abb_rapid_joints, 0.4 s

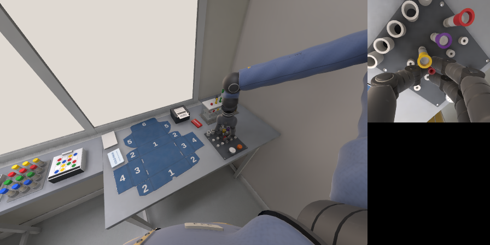R joints 116 49 -132 125 -70 3 -78, 589 -342 54, -6 -10 -99, -52 -84 12, 0, tips 0 -12 177, 15 10 178, -15 11 179. Torso joints 749. Base. Camera 137 -19 667, 70 -10 -71, -14 -99 0
MoveAbsJ [116.4,49.0,-132.1,125.2,-69.7,2.9,-78.2], vmax, fine, tool0;
g_MoveTo 0.0;
Set_thumb [0.0,-12.1,177.2];
Set_index [15.2,9.7,178.2];
Set_middle [-15.2,10.9,179.0];
Set_torso [749.0];
Set_base [0.0,0.0,0.0];

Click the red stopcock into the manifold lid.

MoveAbsJ [123.3,49.3,-130.4,125.4,-73.3,10.4,-76.8], vmax, fine, tool0;
Set_thumb [0.0,-11.7,176.7];
Set_index [15.2,10.2,178.1];
Set_middle [-15.2,10.2,178.1];
Set_base [0.0,0.1,0.0];
